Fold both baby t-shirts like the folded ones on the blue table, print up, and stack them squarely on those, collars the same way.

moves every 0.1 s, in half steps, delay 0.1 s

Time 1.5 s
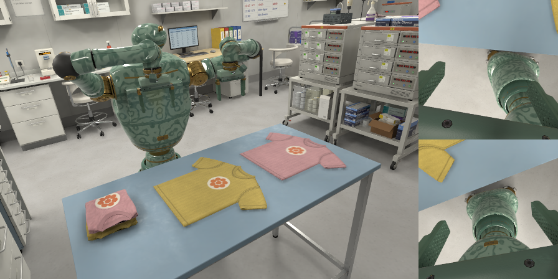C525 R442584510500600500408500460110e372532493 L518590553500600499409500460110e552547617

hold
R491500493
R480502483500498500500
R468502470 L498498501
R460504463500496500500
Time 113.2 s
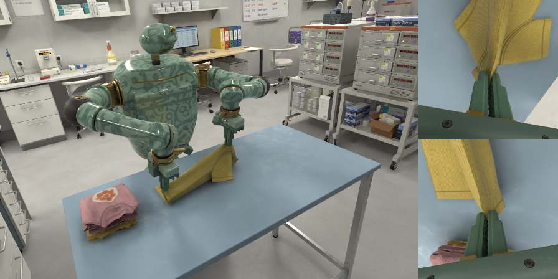C525 R452630439486597521563525426003e393560452 L509616488492599513436485575004e548576544

R486480513508496503500 L476466519505496502500
R485480511508496503500 L477466517505496502500
R485484511508496503500 L478472516505496502500
R488484507506496504500 L480474513504496500500
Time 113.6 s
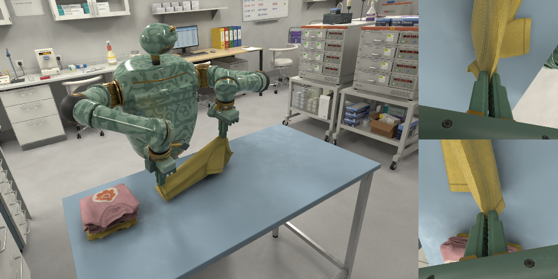C525 R449626441484595526565530430003e391558452 L503609492490598516434481573004e548570543

R490486507505496502500 L483478512503496501500
R492488506 L485480511503496501500
R495492504503498501500 L492488506
hold
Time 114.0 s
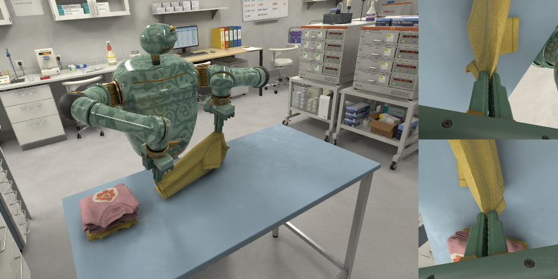C525 R446623442482594529566534433003e390556452 L500604494489598518432480570004e548565543

hold
R498500501
hold
hold
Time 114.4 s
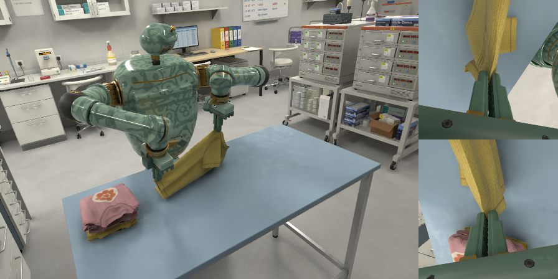C525 R446623443481594529566534433003e390556452 L499604494489598518432479570004e547565543

hold
hold
hold
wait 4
R503502501500502500500 L504506500498502501500
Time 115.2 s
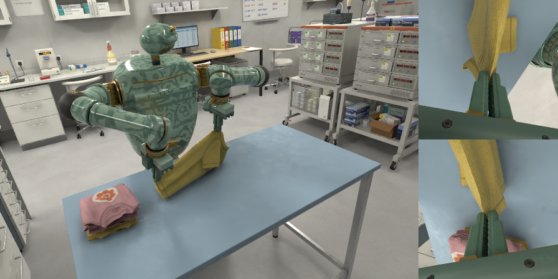C525 R446623443481594529566534433003e390556452 L499604494489598518432479570004e547565543

R504506500497504499500 L511512500498504501500
R506510499497504499500 L513516499498504501500
R506510499497504499500 L513516494
R507510497498504501500 L514518492498504501500
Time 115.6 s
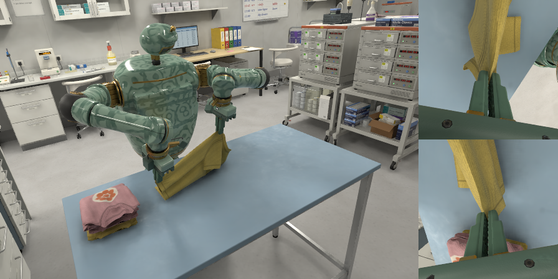C525 R447624442482594529565533431003e390557452 L502607494489598517433480572004e548567543

R507508497498504501500 L517518488
R507510497498504501500 L518518486498504501500
R507510495498506501500 L517518484497506499500
R508512492498506501500 L517518484497506499500
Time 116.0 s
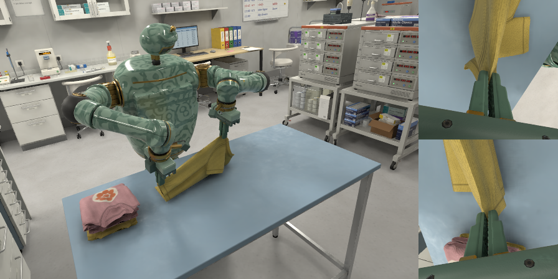C525 R449627441482594528562533429003e392559452 L505611491489598517436480574004e548571543

R508512492498506501500 L517520484498506501500
R508512494498504501500 L519522483498506501500
R510512493498504501500 L519522483e496528495
R510512493498504501500 L521522482497504499500
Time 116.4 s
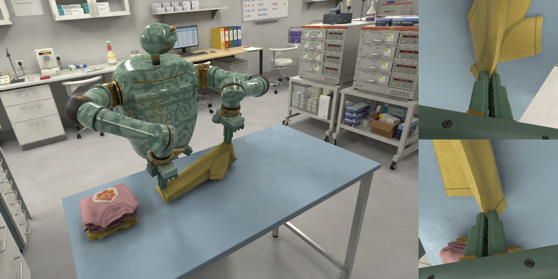C525 R451629440483595527559532426003e394560452 L509615487489598516439481577004e548575543

R509512492498504501500 L521524482497504499500
R509512492498504501500 L519524483497506499500
R509514492498504501500 L517524484
R511514491497504499500 L519524483498504501500
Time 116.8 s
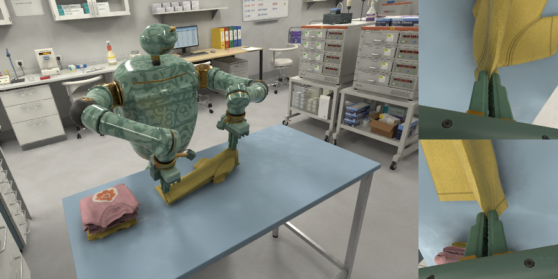C525 R453632438483595527557532424003e397563452 L513620484490598515441482579004e546580542

R511514489497504499500 L519526483497504499500
R509514492496504502500 L519526483497504499500
R509512492496504502500 L516526482497504499500
R511512489498504501500 L516524482
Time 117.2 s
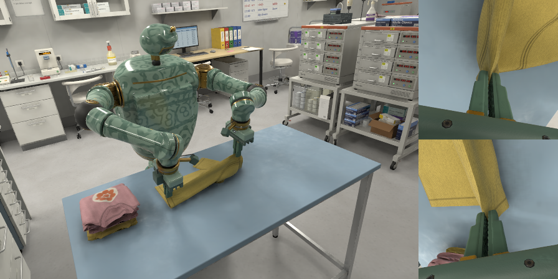C525 R455635436483595525554530422003e400565452 L517626480491598514444483581004e545584541

R512512486 L516524482497504499500
R512512486497502499500 L516526482
R512510486497502499500 L516526482
R512510486 L514524483
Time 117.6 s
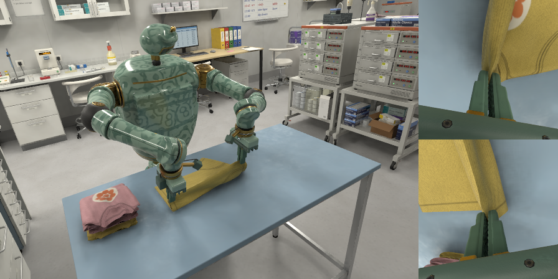C525 R458638433484596525553529420003e404567453 L521632476491599514445484582004e542589539

R512512486498502501500 L514522483497502499500
R512512486497502499500 L513522484
R510510487497502499500 L513522484497502499500
R508510488 L512520482
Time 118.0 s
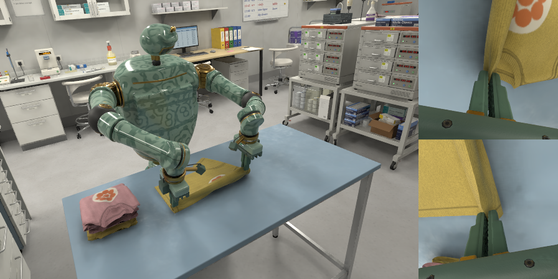C525 R460641430485596524552528419003e409569454 L524637472491599513446484583004e539592537

R508512488498502501500 L511520485499502498500e477516488
R508512488 L511520485
R509510490 L510518487497502499500
R507510491499502498500 L510518487
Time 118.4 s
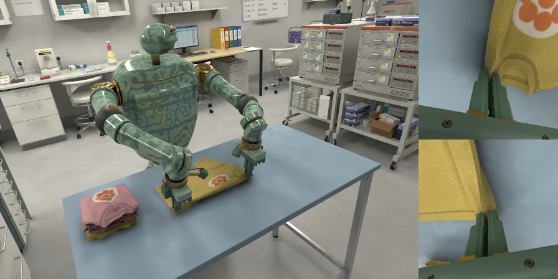C525 R462643427485596523551528419003e413572456 L526641469492599513447485583004e535594535

R507508491 L508514488
L503508492500502500500
hold
L501498502
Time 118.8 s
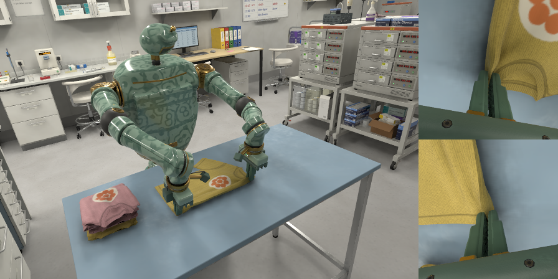C525 R463645426486596523551527418003e416574458 L527644467492599512448485584004e532595533

hold
hold
R500498500500500500511 L500498500500500500510
R501498497 L501498497
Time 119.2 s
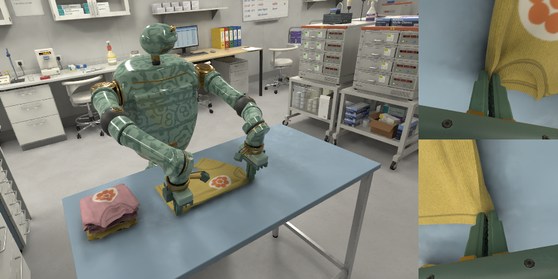C525 R463645426486596523551527418003e416574457 L527644467492599512448486584004e532595533

R504496494500500500523 L502496495500500500514
R505496491 L506494493
R506494493 L506492493
R503492497 L502492495
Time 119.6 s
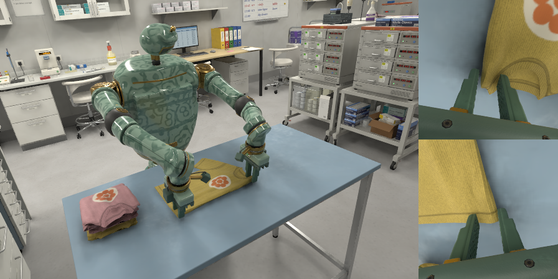C525 R464644424486596524551527418026e419575459 L528643465492599512448485584026e531594532

R502492499 L499492498
R501488497 L500490500
R502482499500500500503 L502484499500500500504
R500476500 L502478499
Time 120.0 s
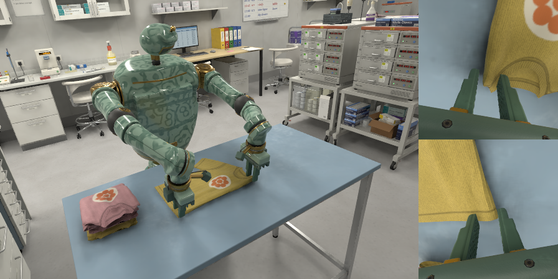C525 R465642423486596523551527418026e421575460 L529641465492599512448485584026e531593531

R498476501498500501503 L500474500
R496476506 L496474506497500499500
R491474515497500499500 L492474512
R480474530494500496500 L484474529497500497500
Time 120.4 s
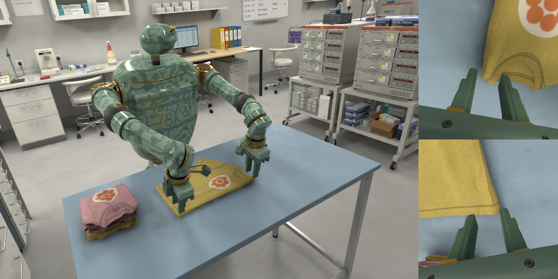C525 R464638423485596523550527418031e419572459 L529637465492599512448486584030e532591531

R471474545491500493500 L474474541496500495503
R464476557488500492500 L467478555494500496500
R461480562485500491503 L464482559494500496500
R464488559488502492500 L467490555495500498500
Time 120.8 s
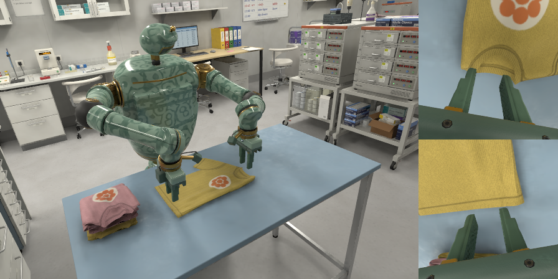C525 R458633433490598515552518416031e401564453 L523632474496600507447492585033e540592538

R468496553491502493500 L470496548495502498500
R472502547491500493500 L473502544
R473504544491500493500 L474504541497500499503
R472506542491500495500 L476506541497500497500e513512525
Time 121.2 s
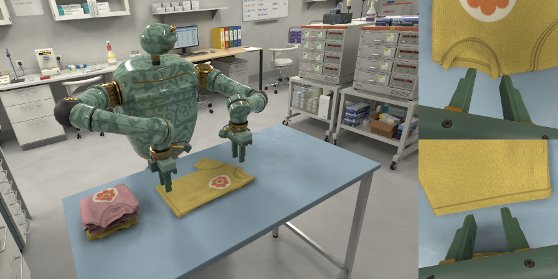C525 R452632444496600507552508415034e386561451 L518631483498600503448496585033e547592546

R475508539492500497503 L477508538497500497500
R479510537494500496500 L479510533497500497500
R481512532494500496500 L484512529
R486508519 L488508518498500501500
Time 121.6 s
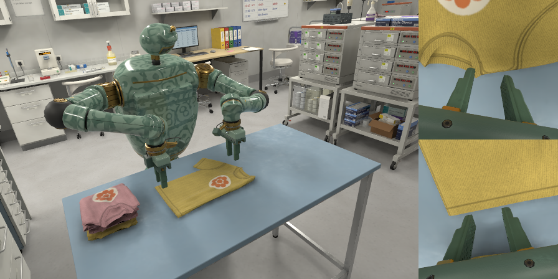C525 R447634452499600501552501415037e378562451 L513633491500600500448500585036e549595551

hold
L500498500500500500500
hold
R501500502 L500500500
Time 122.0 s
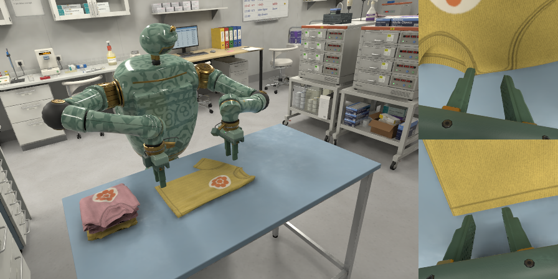C525 R446635453500600500552500415037e376562451 L512634492500600500448500585036e550596553

R501506502 L500508500
R501516502 L500516500
R499524503 L500522500
R500530504 L500528500
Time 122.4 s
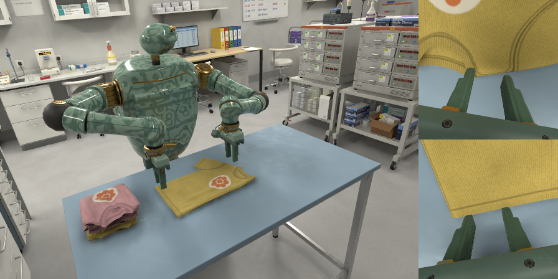C525 R446637453499600500552500415037e376563451 L512636492500600500448500585036e550597553

R502532504 L500530500
R502530504 L500530500
R502526504 L502526499
R500520504 L500520500
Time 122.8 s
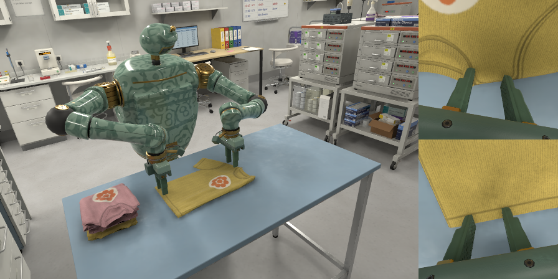C525 R446643454499600500552500415037e377567451 L513642492500600500448500585036e548601554

R499512503 L500510500
L498504501502502499500
R500500500499500498497 Le497506497
Re500494500 L498498501
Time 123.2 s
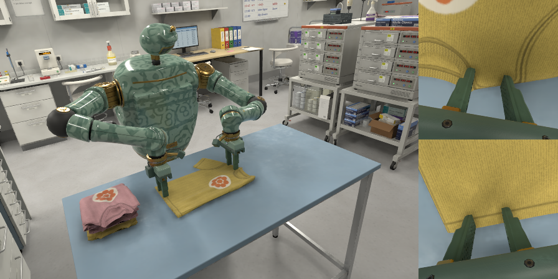C525 R446646454500600500552500415037e378569451 L513645491500600501448500586036e548603554

hold
hold
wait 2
L500500500
R501502502500500500503 L500502500
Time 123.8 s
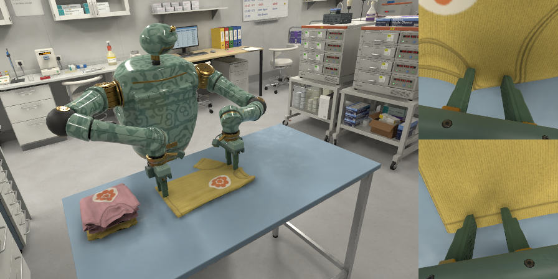C525 R447646454500600500552500415034e378568451 L513645491500600501449499586036e547604554

R500504500 L500504500
R498504501 L501506502
R498504501500500500497 L499506503
L498504501
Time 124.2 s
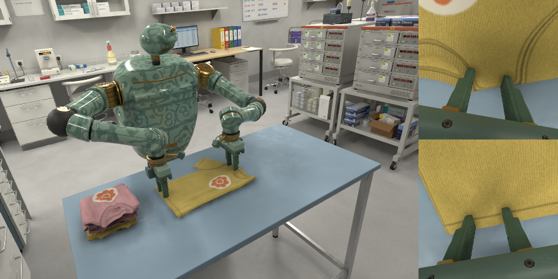C525 R447647454500600500552500415037e378568451 L513646491500600501448499586036e547604554

R500504500 L500506500
hold
hold
hold
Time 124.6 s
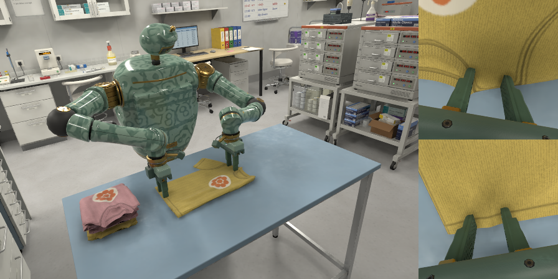C525 R447647454500600500552500415034e378568451 L513646491500600500449500586036e547605554

R500506500500500500497 L500506500500500500494
R501504497 L501506497
R503504497500500500494 L503504497500500500495
R504504494 L505504496
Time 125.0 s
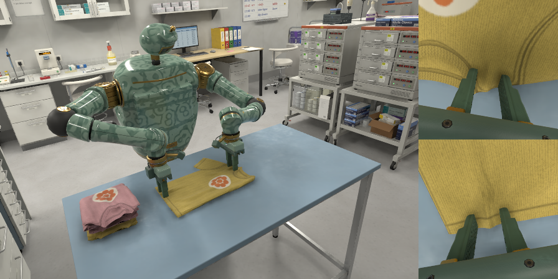C525 R447647454500600500552500415025e378569451 L513646491501600500449500586025e547605554

R502504495500500500495 L505506496500498500495
R502504495 L503506497
R502504495500500500494 L503504497502500499495
R504504494 L504506494
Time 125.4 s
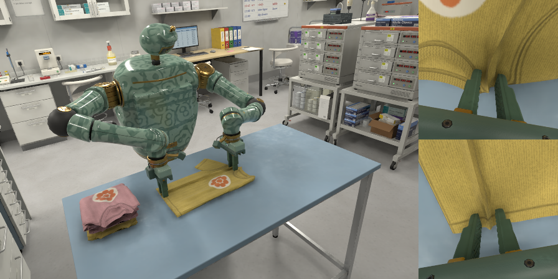C525 R447647453500600500552500415014e379569451 L513646490501600500448501585015e546605554

R504504494500500500495 L504506494500500500495
R504504494 L505504496
R502504495500500500497 L503504497500500500497
R502506495 L505506496
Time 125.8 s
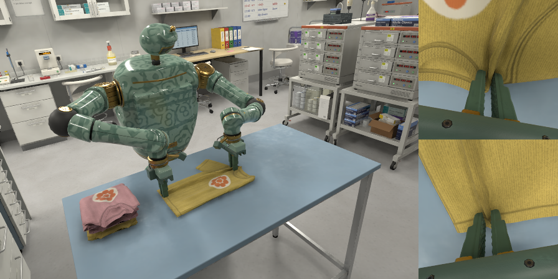C525 R448647452500600500552500415005e379569451 L514646489501600500448501586005e546605553

R502504495 L505506496
R504504494 L505504496
L503506497
L501506497
